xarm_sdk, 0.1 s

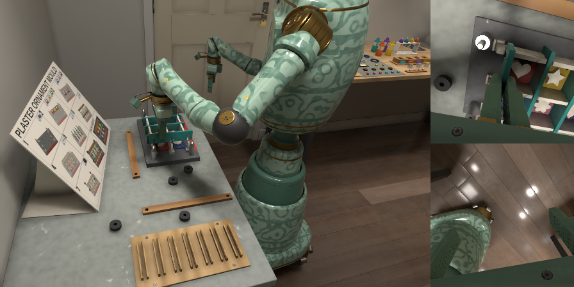R 356 -384 -9, 0 0 -100, 0 -100 0, 110. L 436 258 93, 0 0 -100, 43 -90 0, 5. Base. Camera 201 1098 679, 6 -82 -58, -99 -13 8
right.set_servo_cartesian([355.5, -383.9, -9.4, -180.0, 0.0, 0.0])
right.set_gripper_position(850)
left.set_servo_cartesian([436.2, 258.4, 92.9, -180.0, 0.2, 25.2])
left.set_gripper_position(37)
base.move(0.0, 0.0, 0.0)

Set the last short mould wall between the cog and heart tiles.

right.set_servo_cartesian([355.4, -383.9, -9.4, -180.0, 0.0, 0.0])
left.set_servo_cartesian([435.9, 258.1, 92.3, -179.9, 0.0, 25.3])
left.set_gripper_position(0)
base.move(0.0, -0.1, 0.0)
